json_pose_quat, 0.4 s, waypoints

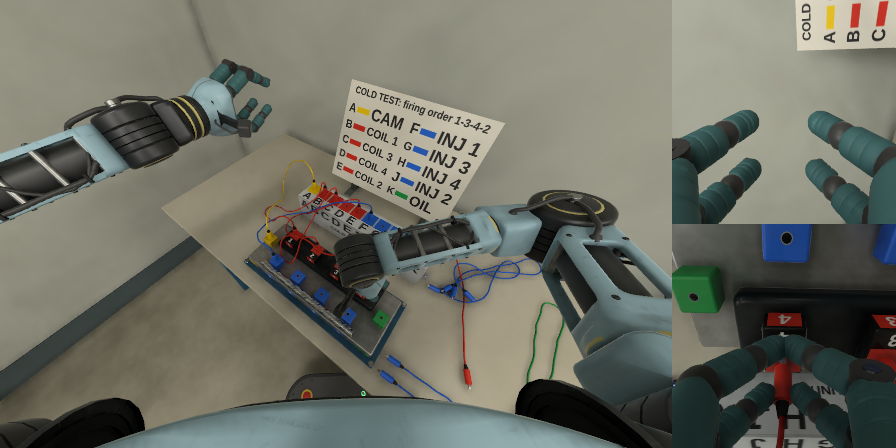R 343 -81 941, 23 -18 -96, 60 80 0, 0, tips 19 -5 130, 19 6 130, -19 11 131, -19 -13 131. L 598 134 1270, 85 -52 -11, -4 14 -99, 30, tips 19 23 131, 19 -24 131, -19 -24 131, -19 23 131. Base. Head -2 52. Camera 129 -2 1458, 61 -2 -79, -4 -100 0
{"right": {"position": [0.343, -0.081, 0.941], "rotation": [0.138, 0.316, 0.938, -0.047], "gripper": 0.000, "thumb": [0.019, -0.005, 0.130], "index": [0.019, 0.006, 0.130], "middle": [-0.019, 0.011, 0.131], "ring": [-0.019, -0.013, 0.131]}, "left": {"position": [0.598, 0.134, 1.270], "rotation": [0.354, -0.329, 0.668, -0.565], "gripper": 0.030, "thumb": [0.019, 0.023, 0.131], "index": [0.019, -0.024, 0.131], "middle": [-0.019, -0.024, 0.131], "ring": [-0.019, 0.023, 0.131]}, "base": [0.000, 0.000, 0.000], "head": [-0.036, 0.909]}

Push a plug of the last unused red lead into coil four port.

{"right": {"position": [0.343, -0.080, 0.940], "rotation": [0.133, 0.315, 0.938, -0.049], "thumb": [0.019, 0.005, 0.126], "index": [0.019, -0.009, 0.122], "middle": [-0.019, -0.007, 0.122], "ring": [-0.019, 0.005, 0.123]}, "left": {"gripper": 0.031, "middle": [-0.019, -0.023, 0.131]}, "head": [-0.034, 0.909]}
